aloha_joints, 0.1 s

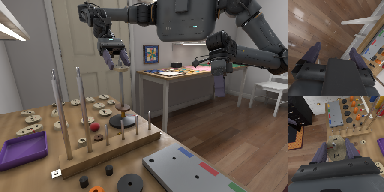R joints 97 63 -110 122 -28 -1 -95, 494 -131 240, 38 65 -66, 86 -50 0, 55. L joints 0 43 -43 142 30 -108 111, 329 223 122, 31 18 -93, 95 -10 30, 94. Torso joints 425. Base. Camera 962 201 297, -85 -42 -31, -44 90 -2
[-0.008, 0.753, -0.753, 2.475, 0.518, -1.886, 1.930, 1.00, 1.688, 1.105, -1.918, 2.127, -0.490, -0.024, -1.659, 0.59, 0.425, 0.000, 0.000, 0.000]

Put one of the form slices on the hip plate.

[-0.008, 0.753, -0.752, 2.475, 0.518, -1.886, 1.929, 1.00, 1.592, 1.084, -1.944, 2.084, -0.407, -0.056, -1.739, 0.54, 0.425, 0.000, 0.000, 0.000]
